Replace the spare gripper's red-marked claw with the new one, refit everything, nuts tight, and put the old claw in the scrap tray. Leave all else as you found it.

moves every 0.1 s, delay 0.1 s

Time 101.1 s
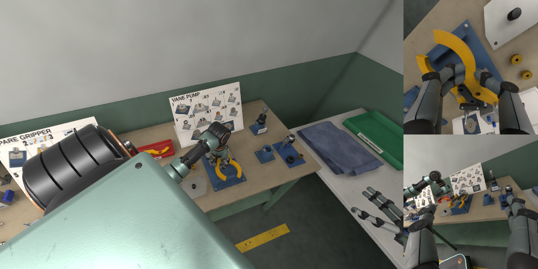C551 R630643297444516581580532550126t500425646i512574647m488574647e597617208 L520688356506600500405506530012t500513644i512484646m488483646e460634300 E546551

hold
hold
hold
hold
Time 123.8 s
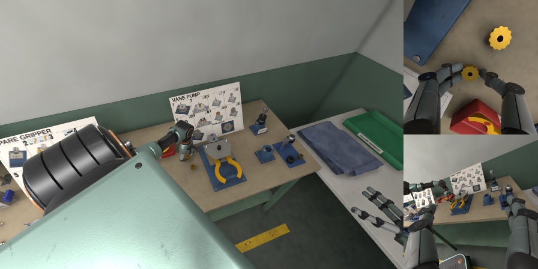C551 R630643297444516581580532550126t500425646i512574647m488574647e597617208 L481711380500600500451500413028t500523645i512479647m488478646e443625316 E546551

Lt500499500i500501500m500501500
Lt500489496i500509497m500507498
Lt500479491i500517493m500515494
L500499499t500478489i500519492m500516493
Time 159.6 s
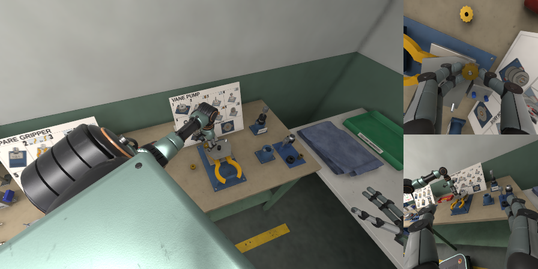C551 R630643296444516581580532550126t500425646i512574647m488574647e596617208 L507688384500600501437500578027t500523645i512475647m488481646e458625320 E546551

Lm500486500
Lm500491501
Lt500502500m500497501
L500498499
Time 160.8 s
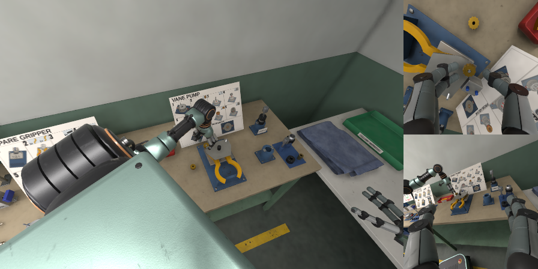C551 R630643297443516581580532550126t500425646i512574647m488574647e597617208 L503679379502600508414498551042t500530645i512471647m488471647e446625317 E546551

L479503476507453492500
L480508477507453490500
L480519477507453488500
L481528478506456487500
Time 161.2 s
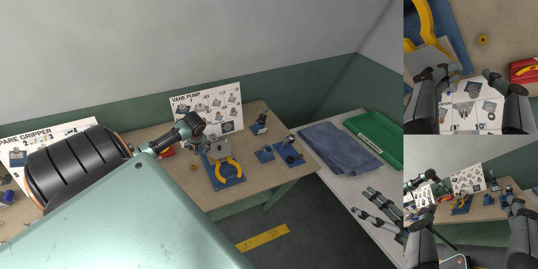C551 R631643297444516581580532550126t500425646i512574647m488574647e597617208 L495683371506598521401508487042t500530645i512471647m488471647e430623308 E546551

L483532481505462488500
L488528486504471490500
L492520491502482494500
L496512495501491497500
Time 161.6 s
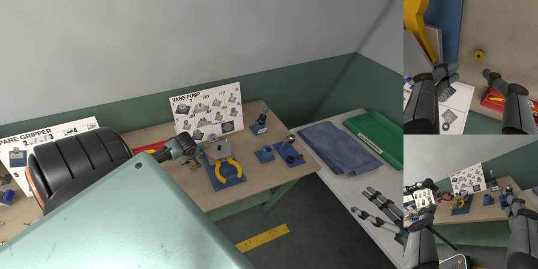C551 R631643297444516581580532550126t500425646i512574647m488574647e597617209 L490694365508595529416523450042t500530645i512471647m488471647e425624299 E546551

hold
L499501499
hold
hold
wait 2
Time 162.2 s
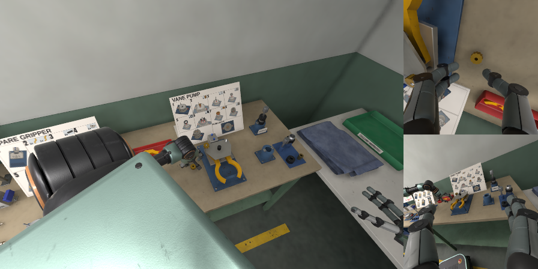C551 R631643297444516581580532550126t500425646i512574647m488574647e597617209 L489696364508595530419524446042t500530645i512471647m488471647e425625296 E546551

L499499499498498499500t500499500i500501500m500501500
L500499500495495500500t500494499i500505499m500505499
L500502501491491500500t500498500i500502500m500502500
L500507501487488501500t500494499i500505499m500505499
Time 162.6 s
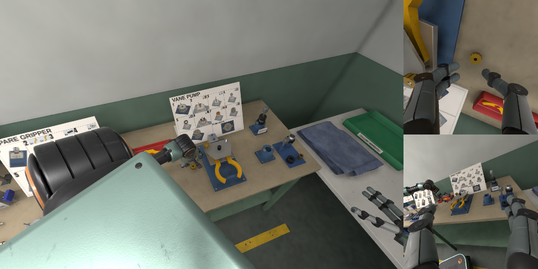C551 R631643297444516581580532550126t500425646i512574647m488574647e597617209 L490696365507597524423520439036t500527645i512473646m488474646e427625299 E546551

L499516501485487502500t500501500i500499500m500499500
L500524501485487502500i500499500
L499526500488488502500
L500523499491491502500
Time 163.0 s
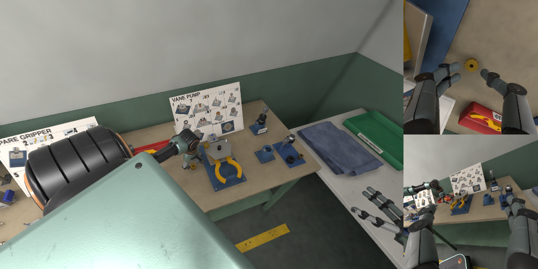C551 R631643297444516581580532550126t500425646i512574647m488574647e597617208 L489704365502600506434506425036t500527645i512473646m488474646e434627303 E546551

L499517499
L500510499498498500500
L499504499
hold
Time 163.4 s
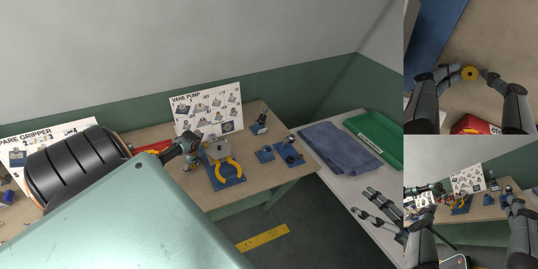C551 R630643297444516581580532550126t500425646i512574647m488574647e597617208 L489711365500600500439500421037t500528645i512473646m488473646e441629305 E546551

L499500499
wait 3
Lt500493500i500508500m500508500
Lt500497500i500503500m500502500
Lt500485496i500511497m500511497
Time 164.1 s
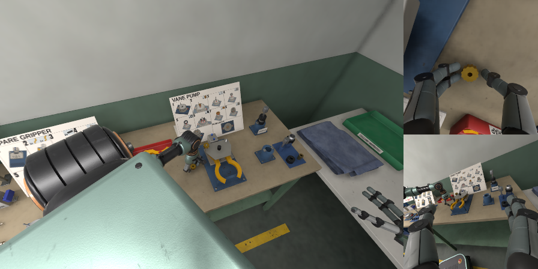C551 R631643297444516581580532550126t500425646i512574647m488574647e597617208 L489711364500600500439500421035t500527645i512474646m488474646e441629305 E546551

Lt500496500i500504500m500504500
Lt500497501
Lt500494498i500505499m500504499
Lt500480491i500515494m500514495
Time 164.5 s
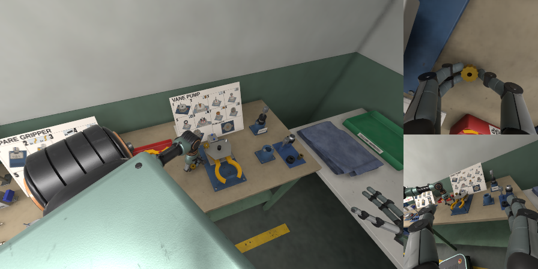C551 R630643297444516581580532550126t500425646i512574647m488574647e597617208 L489711365500600500439500421024t500521645i512479646m488480646e441629305 E546551

Lt500470483i500524490m500523490
Lt500473486i500522491m500521491
L500499499t500473487i500523491m500522491
hold
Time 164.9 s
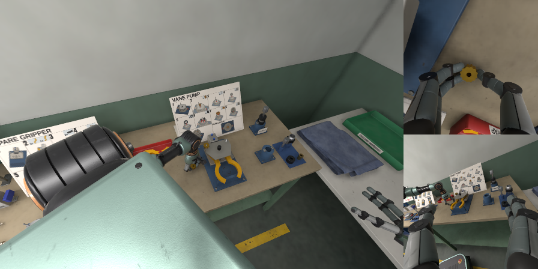C551 R630643297444516581580532550126t500425646i512574647m488574647e597617208 L489711364500600500439500421019t500517643i512481646m488481645e441629305 E546551

Lm500523491
hold
hold
L499495499t500475488i500522491m500521492
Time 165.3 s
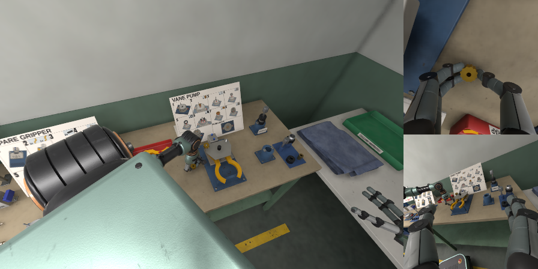C551 R630643297444516581580532550126t500425646i512574647m488574647e597617208 L489711364500600500439500421019t500517644i512481646m488481646e441629305 E546551

L499490499t500476488m500520492
L499481499t500476489i500521492
L500472499t500477489
L500463499
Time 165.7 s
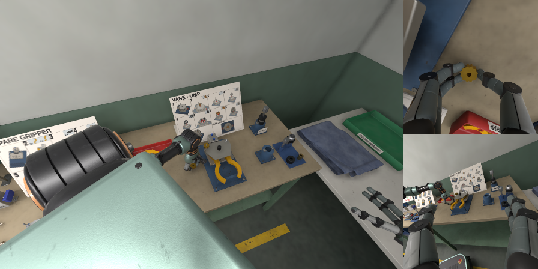C551 R630643297444516581580532550126t500425646i512574647m488574647e597617208 L489707364500600500439500421019t500518644i512481646m488481646e439628305 E546551

L500459500500499500500
L505456503503495499500
L513457507506489497500i500520492m500519492
L524464513510479494500
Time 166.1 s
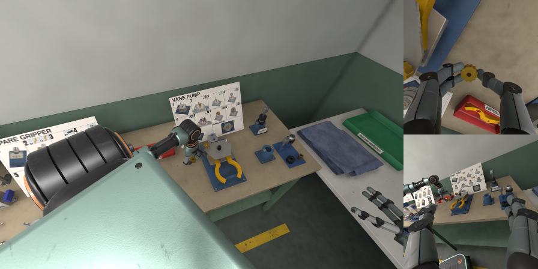C551 R631643297444516581580532550126t500425646i512574647m488574647e597617208 L491689365501600503443503418019t500518644i512481646m488481646e432623310 E546551

L534471520512470491500t500478490m500519493
L542482524512465487500
L543492525509464486500
L544497526501463489500
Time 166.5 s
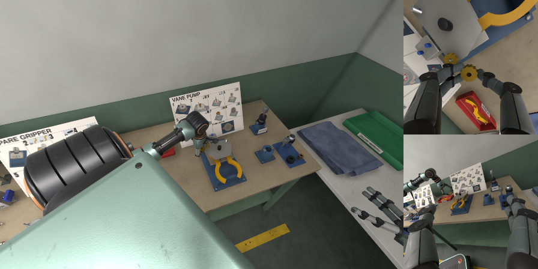C551 R631643297444516581580532550126t500425646i512574647m488574647e597617208 L504679373509598519477521405020t500518644i512481646m488481646e438626310 E546551

L544498528493462492500
L544498528488464495500
L542499527486465498500
L535499522487471502500
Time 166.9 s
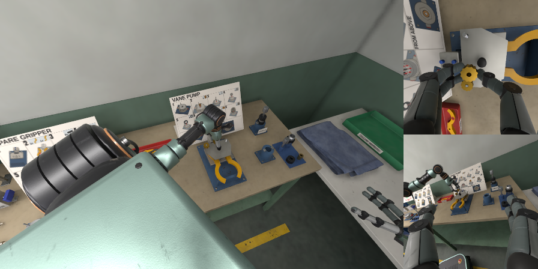C551 R631643297444516581580532550126t500425646i512574647m488574647e597617208 L522679385510598518531514406020t500518644i512481646m488481646e462628316 E546551

L527499516488476504500
L518501510491484504500
L510504505494490503500
L503505501
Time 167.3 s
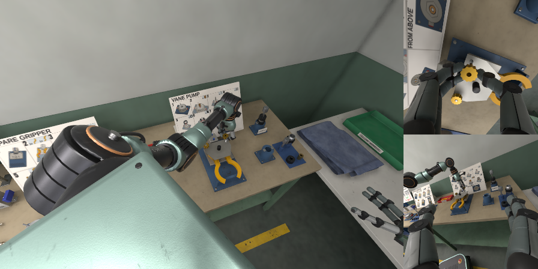C551 R630643296444516581580532550126t500425646i512574647m488574647e596617208 L534680392501600501563500422020t500518644i512481646m488481646e486615328 E546551

L500501500
L499499500500500500500
hold
L499499499
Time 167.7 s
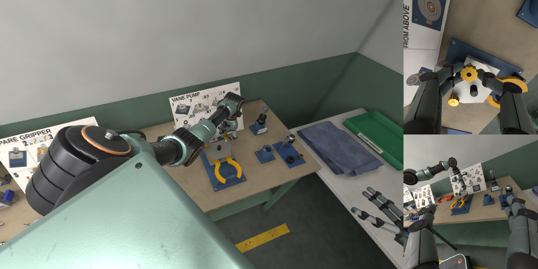C551 R630643296444516581580532550126t500425646i512574647m488574647e597617208 L535681393500600500565500424020t500518644i512481646m488481646e488614329 E546551

hold
hold
hold
hold
hold
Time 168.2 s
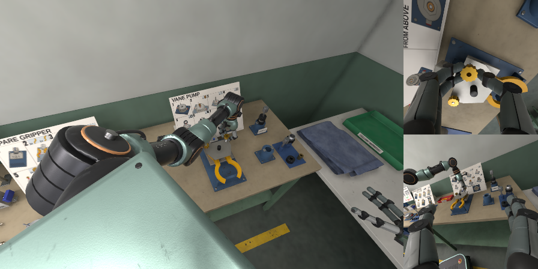C551 R630643296444516581580532550126t500425646i512574647m488574647e596617208 L535681393500600500565500424020t500518644i512481646m488481646e488614329 E546551

L498498499
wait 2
L499501498
L500504498
L500507498
